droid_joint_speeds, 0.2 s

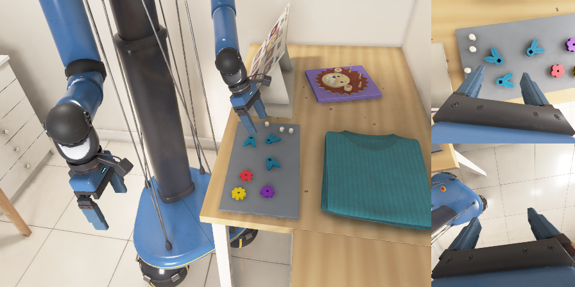R joints 16 -1 110 4 -104 115, 430 -301 204, 9 4 -99, 76 -64 5, 94. L joints -28 -36 112 -23 -66 -114, 262 208 90, 35 22 -91, 51 -86 -1, 73. Torso joints 817. Base. Camera 977 -297 794, -67 33 -67, 50 86 -8

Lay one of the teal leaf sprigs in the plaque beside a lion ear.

[0.00, -0.01, 0.01, 0.00, 0.00, 0.00, 0.00, -0.70, -0.03, -0.33, -0.08, 0.36, 0.19, 0.22, 0.000, 0.000, 0.000, 0.00]
